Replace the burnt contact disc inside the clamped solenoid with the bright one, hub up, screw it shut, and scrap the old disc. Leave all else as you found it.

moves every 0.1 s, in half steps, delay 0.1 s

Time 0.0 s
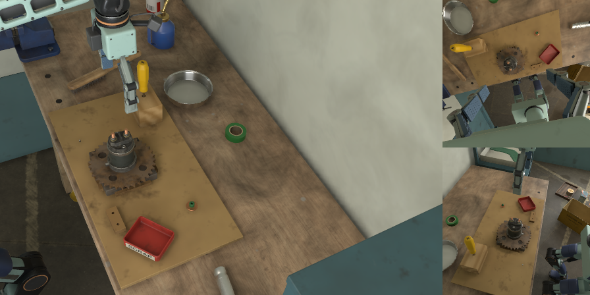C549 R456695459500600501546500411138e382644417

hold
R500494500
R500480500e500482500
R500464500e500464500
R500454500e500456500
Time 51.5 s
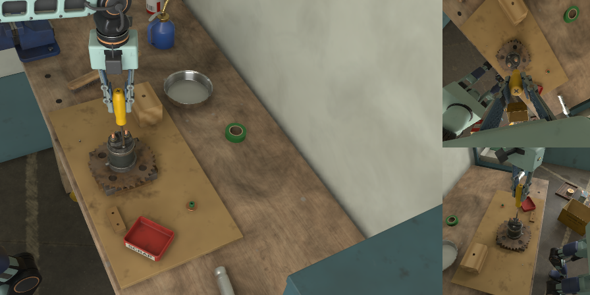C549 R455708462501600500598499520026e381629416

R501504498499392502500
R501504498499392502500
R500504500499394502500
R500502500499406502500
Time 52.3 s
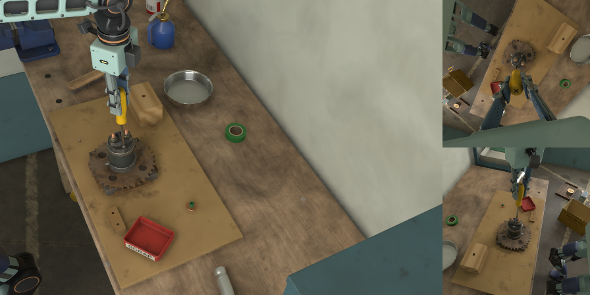C549 R456707462500600500539500592026e382629415

R500500500498608499500
R500500500498610499500
R499500502500610500500
R499500502500610500500
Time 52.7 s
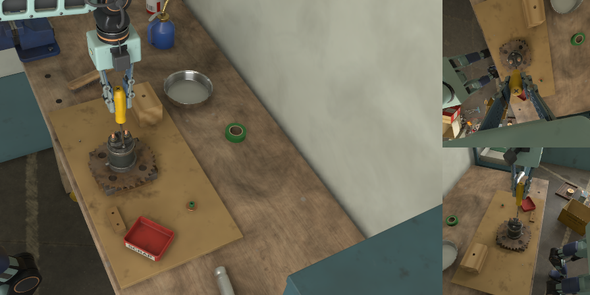C549 R455706462500600500593500536026e382629415

R500500500500612500500
R500500500500612500500
R500500500500612500500
R499500502498610499500
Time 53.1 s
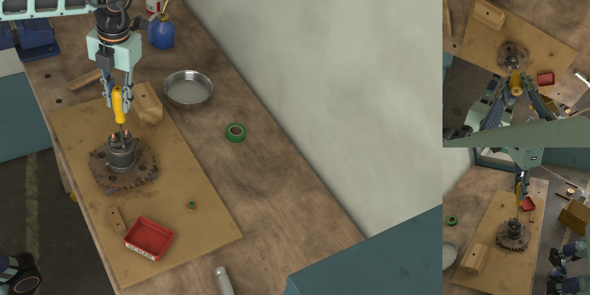C549 R455707462500600500589500455026e381629416

R500498500498612499500
R500498500500612500500e494502509
R502500501501612498500
R501500503499610497500
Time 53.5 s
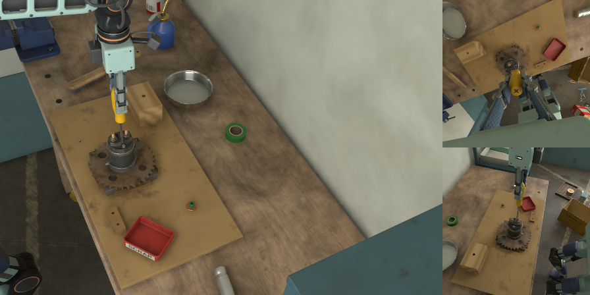C549 R455706462500600500527501404026e381629417

R500500500498612499500
R500500500500612500500
R502500501500610500500
R502498501501610498500
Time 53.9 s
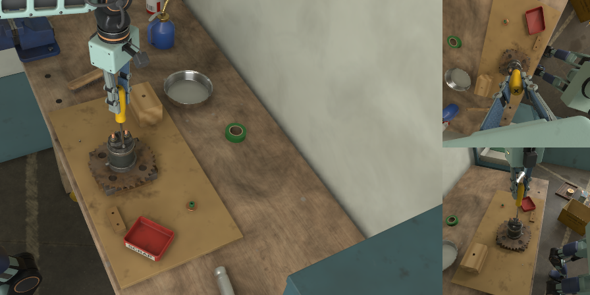C549 R456707462500600500447500416026e380629418

R500500500501612498500
R501500498500610500500
R501500498500612500500
R500500500498604499500
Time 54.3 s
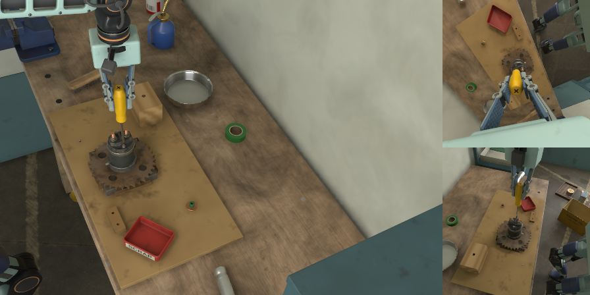C549 R456707462500600501401500483026e380629419

R500498500498564499500
R500498500500524500500
hold
hold
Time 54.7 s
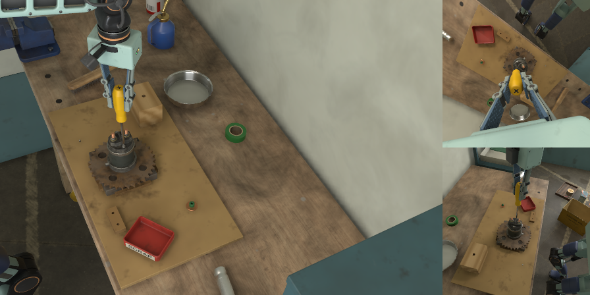C549 R456706462500600500403500523026e380629419

R500502500
R502506501
R502512501
R500514500500494500500
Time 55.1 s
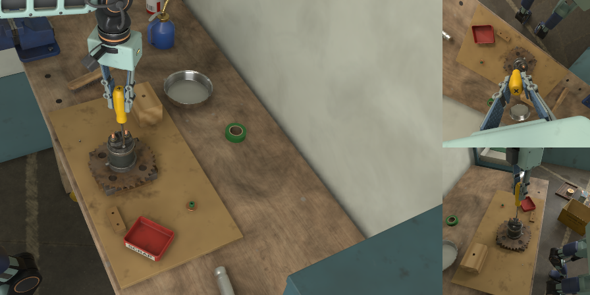C549 R456707462500600500403500523026e380629419

R498510499500456500500
R500506500500416500500
R500506500500398500500
R500506500500394500500
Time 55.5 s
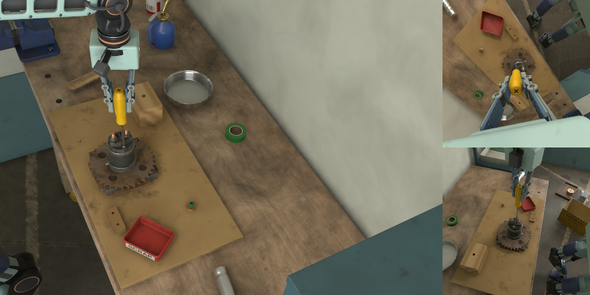C549 R456708462500600500402500482026e380629419

R500506500500392500500
R499506502499394502500
R499506502499394502500
R500506500499392502500
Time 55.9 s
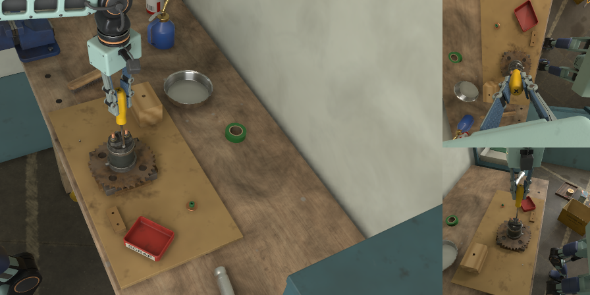C549 R456708462500600500443500418026e381629418

R500506500502392501500
R500506500502392501500
R499506502500394500500
R499506502499394502500
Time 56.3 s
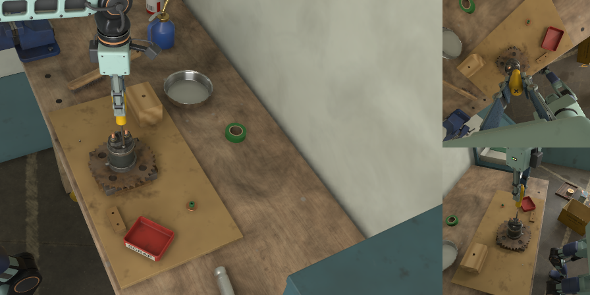C549 R456708462500600500519500402026e381629417

R500504500499394502500
R498504499501392503500
R498504499502392501500
R498504499500392500500
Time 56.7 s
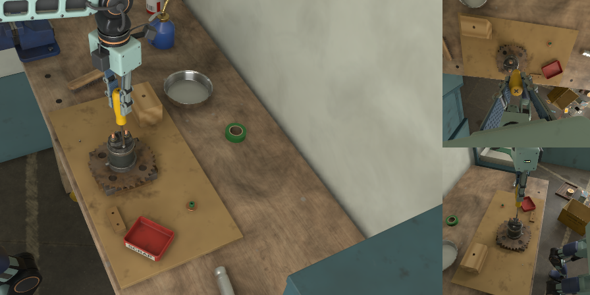C549 R456708462500600500583500444026e381629417

R498504499499394502500
R500504500499394502500
R500504500499392502500
R498504499499394502500
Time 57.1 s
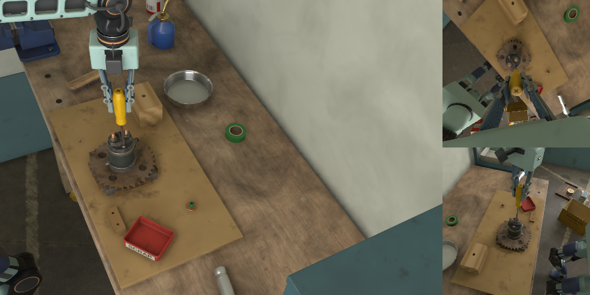C549 R456708462501600500598499520026e381629416

R498504499499394502500
R498504499499394502500
R500504500499392502500
R501504498499402502500
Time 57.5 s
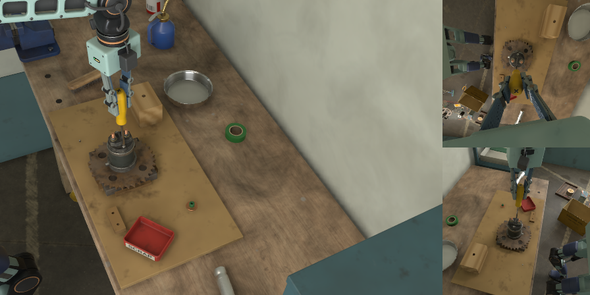C549 R456708462501600500555499584026e382629415

R501496498499452502500
R498488499499512502500
R498486499500564500500
R498494499498596499500
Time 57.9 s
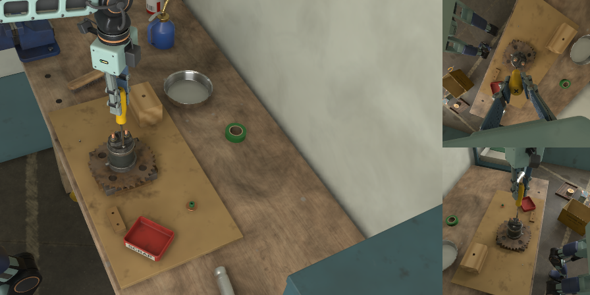C549 R455707462500600500538500592026e382629415

R500500500498608499500
R499500502500610500500
R499498502500612500500
R499498502500612500500
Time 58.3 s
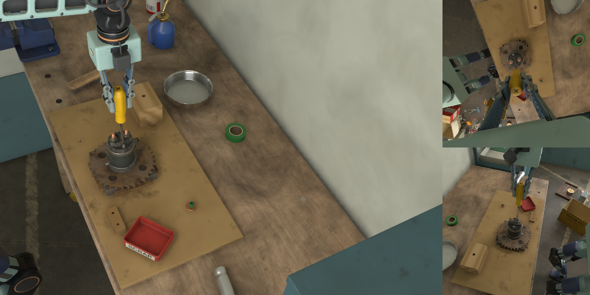C549 R455706462500600500593500536026e382629415

R499500502498610499500
R500500500498610499500
R500500500500610500500
R500500500501612498500
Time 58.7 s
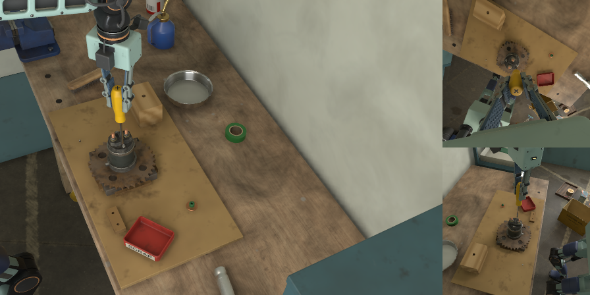C549 R455706462500600500589500455026e382629416

R500500500501612498500
R500498500500612500500
R502500501500610500500e497500512
R502500501498612499500
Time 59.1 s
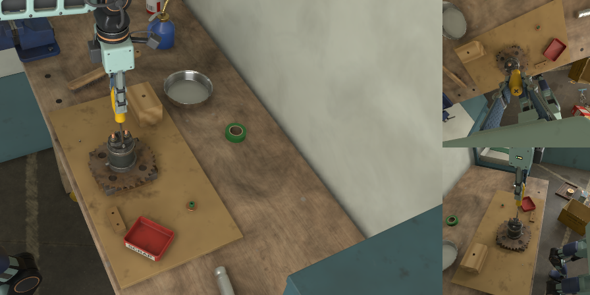C549 R455706462500600500527500404026e381629416

R499500502498612499500
R500500500498610499500
R502500501501610498500
R502500501501612498500
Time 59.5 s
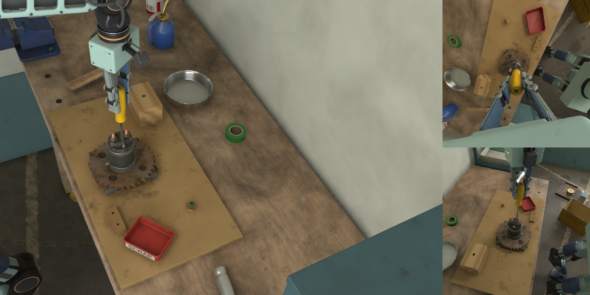C549 R456706462500600500446500416026e381629418

R501498498500610500500
R501500498500612500500
R500500500500612500500
R500500500498602499500
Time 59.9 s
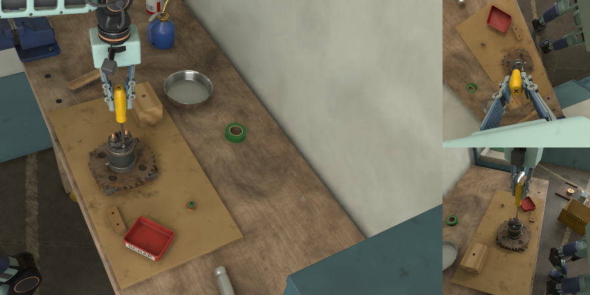C549 R456706462500600500401500483026e380629419

R500498500498564499500
R500500500500522500500
R500500500501504498500
hold
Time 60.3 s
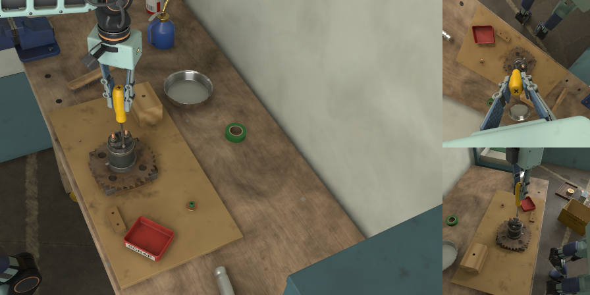C549 R456706462500600500403500522026e380629419

R500498500500500500500
hold
R500502500
R500510500
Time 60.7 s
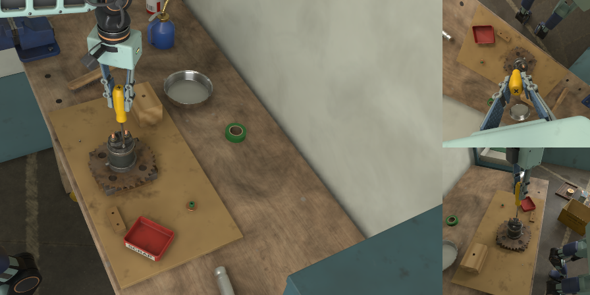C549 R456706462500600500403500523026e380629419

R500518500500492500500
R498514499500456500500
R498506499500418500500
R500504500499400502500
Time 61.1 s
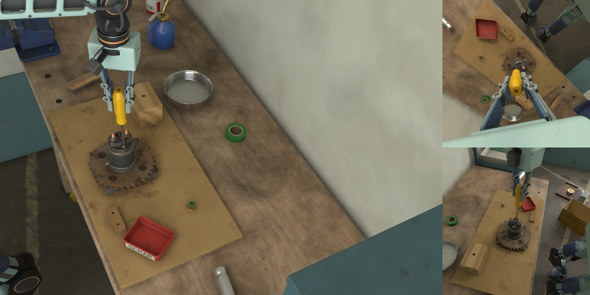C549 R456708462501600500400501501026e380629419

R499504502499394502500
R500504500499392502500
R498504499499392502500
R498504499499394502500
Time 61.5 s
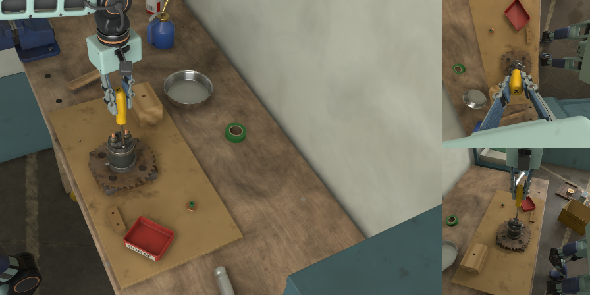C549 R456708462500600500428500430026e380629418

R498504499499392502500
R498504499499394502500
R498504499499394502500
R498504499499394502500
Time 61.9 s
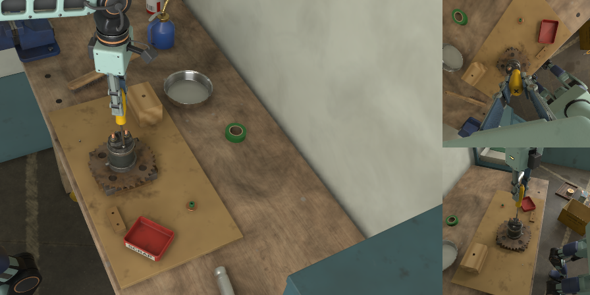C549 R455708462501600500499500400026e380629417

R498504499499392502500
R500504500499394502500
R500504500499394502500
R500504500499394502500
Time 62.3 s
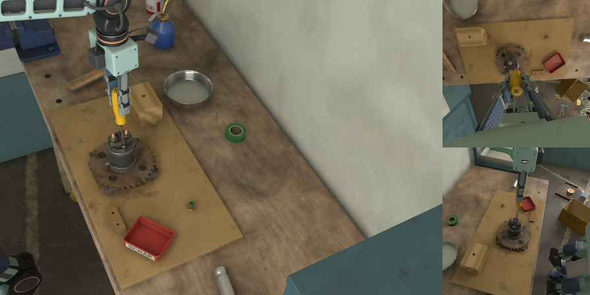C549 R455708462501600500571499430026e381629417

R498504499499394502500
R499504497499392502500
R499504497499394502500
R501504498499394502500
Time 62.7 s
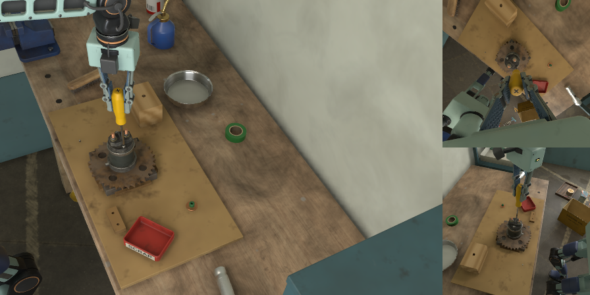C549 R455708462501600500600499501026e381629416

R500504500499394502500
R500504500499394502500
R500504500499394502500
R500504500499394502500
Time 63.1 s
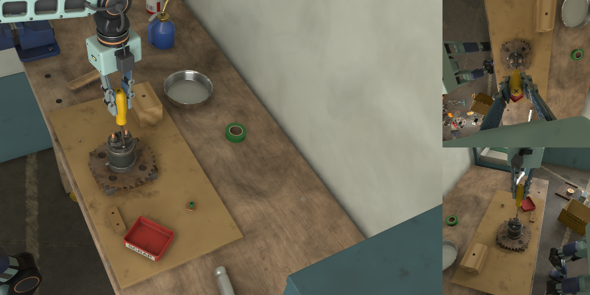C549 R456708462501600500570499572026e382629415

R500502500499404502500
R500494500499454502500
R498486499499512502500
R498488499500562500500
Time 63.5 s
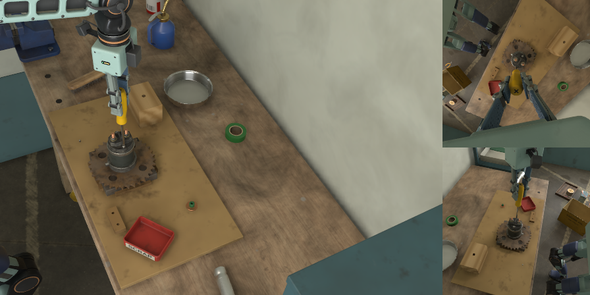C549 R456707462500600500529500596026e382629415

R498496499498594499500
R500498500498608499500
R500498500500612500500
R500500500500612500500
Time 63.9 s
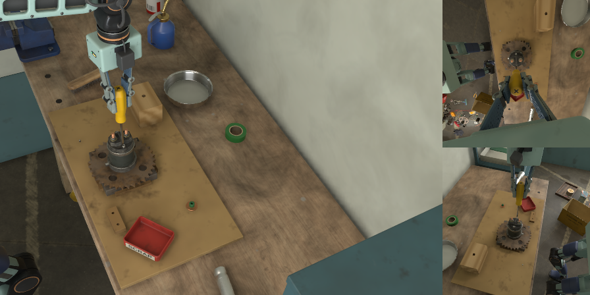C549 R456706462500600500584500555026e382629415

R499500502500610500500
R499500502498610499500
R499500502498610499500
R500500500498612499500
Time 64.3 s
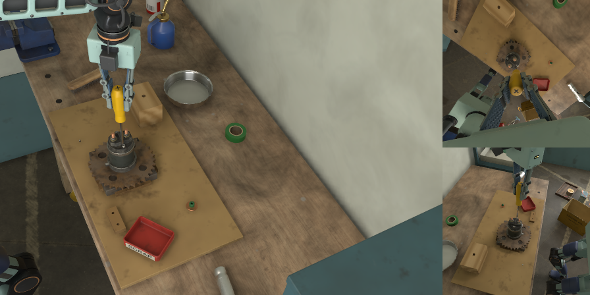C549 R455706462500600500597500475026e382629416

R500500500501612498500
R500498500501612498500
R500498500500612500500
R501500503500610500500
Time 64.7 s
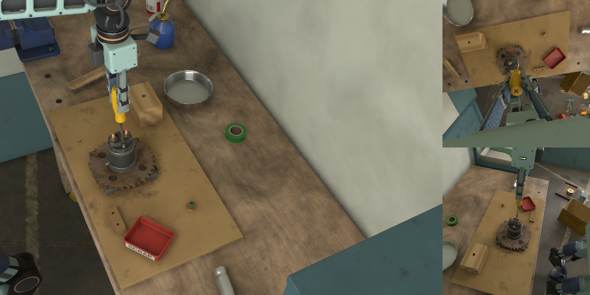C549 R455706462500600500546500411026e381629416

R501500503498610499500
R500500500498612499500
R500500500500612500500
R502500501501610498500
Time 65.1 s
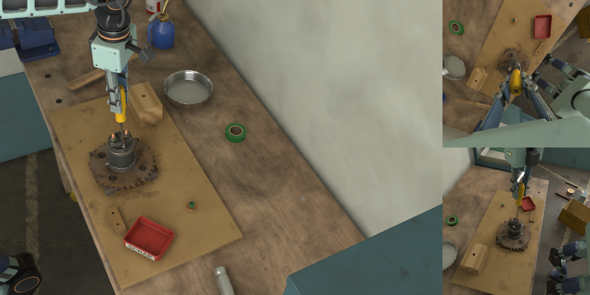C549 R456706462500600500465500406026e381629417

R502500501501612498500
R500500500500612500500
R501498498500612500500e496500511
R501498498498612499500
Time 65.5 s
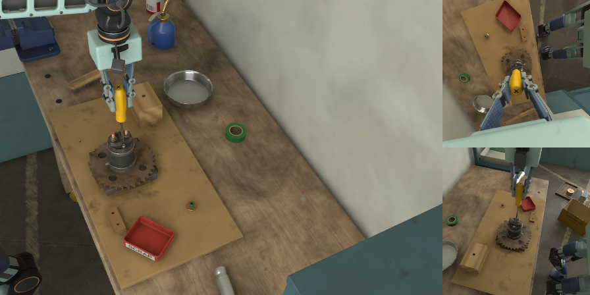C549 R456706462500600501407500463026e381629418

R500500500498604499500
R500500500498566499500
hold
R500500500
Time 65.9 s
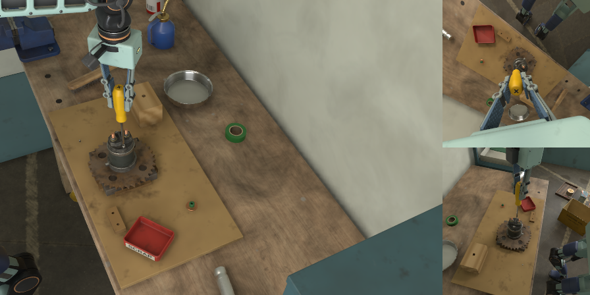C549 R456706462500600500402500522026e380629420

R500500500500500500500
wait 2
R502502501
R501504503
R501510503
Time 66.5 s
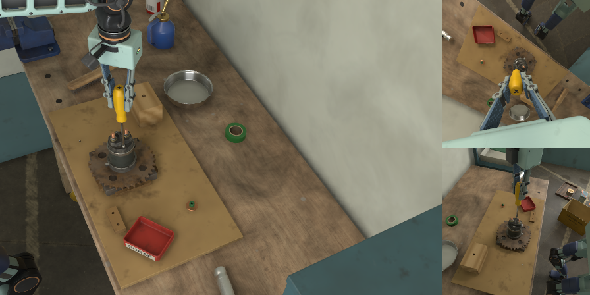C549 R456707462500600500403500522026e380629420

R500514500500494500500
R500512500502456501500
R500506500502416501500
R499504502500398500500
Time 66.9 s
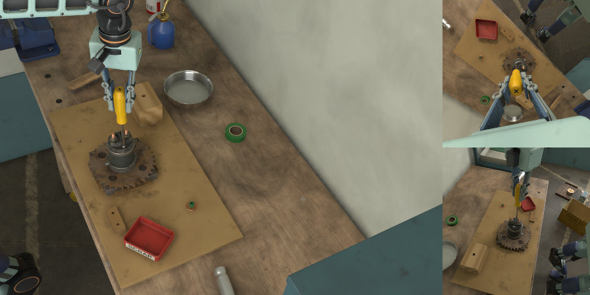C549 R456708462500600500400500500026e381629420

R499504502500396500500
R500504500502394501500
R500504500502394501500
R498504499502394501500
